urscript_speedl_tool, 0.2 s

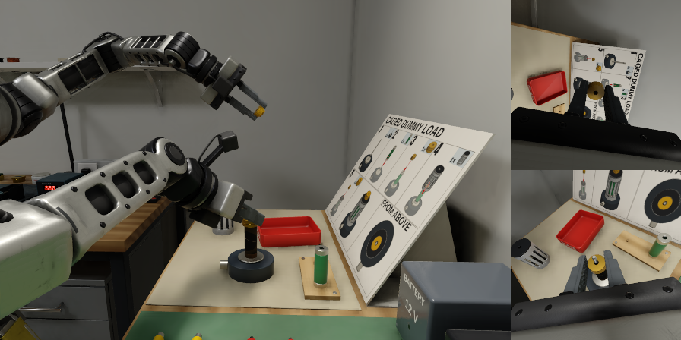R -11 212 569, 57 56 60, 72 0 -69, 27. L 4 39 809, 78 62 10, 63 -77 -15, 26. Camera 319, 0 22 98, 100 1 0

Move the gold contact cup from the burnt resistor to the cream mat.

speedl(in_tool([0.042, 0.001, -0.027, 0.00, 0.00, 0.00]), a=5) # right
rq_move(215) # right
speedl(in_tool([0.000, 0.000, 0.000, 0.00, 0.00, 0.00]), a=5) # left
rq_move(255) # left
